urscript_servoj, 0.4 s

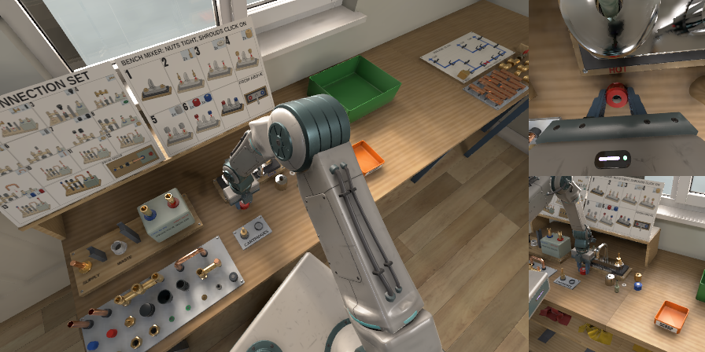R joints -64 56 12 99 -21 27 15, 211 501 12, -1 1 -100, 96 -27 -1, 37. Torso joints 588. Base. Head 41 58. Camera -25 195 797, 40 35 -85, 66 -75 0
servoj([-1.1236, 0.9835, 0.2025, 1.7208, -0.3616, 0.4649, 0.2676])
rq_move(169)
set_torso([0.588])
set_base([0.000, 0.000, 0.0000])
set_head([0.7181, 1.0116])

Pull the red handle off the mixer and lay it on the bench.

servoj([-1.1182, 0.9574, 0.2144, 1.7061, -0.3540, 0.5096, 0.2601])
rq_move(121)
set_base([0.000, 0.000, 0.0004])
set_head([0.7164, 1.0114])
